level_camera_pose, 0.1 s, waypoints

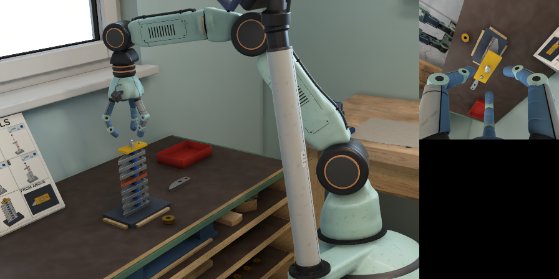R -232 452 1433, 0 100 0, -80 0 60, 59, tips 0 -38 147, 32 18 146, -33 19 146. Base. Camera 707, -1 32 95, 100 4 0
R442613608500600500420500560059t500500500i500500500m500500500 B500500500

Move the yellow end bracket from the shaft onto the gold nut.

R442621608500600500420501560058t500502500i498499500m502499500
